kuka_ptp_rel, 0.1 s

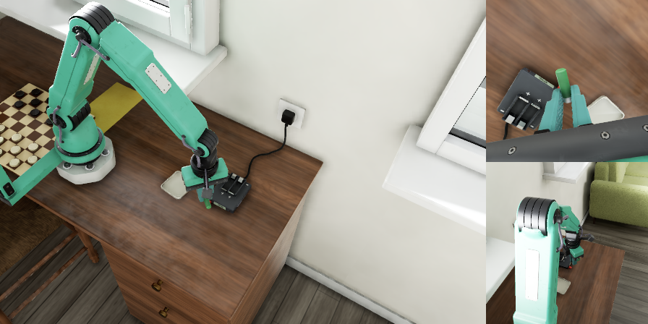R joints -7 22 116 42 47, 399 48 71, 0 0 -100, -64 -77 0, 13. Camera 766 -499 1044, -27 56 -78, 86 50 6

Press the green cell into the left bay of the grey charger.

PTP_REL {A1 -0.73, A2 0.19, A3 -0.72, A4 0.61, A5 -8.32}
GRIP(10.1)
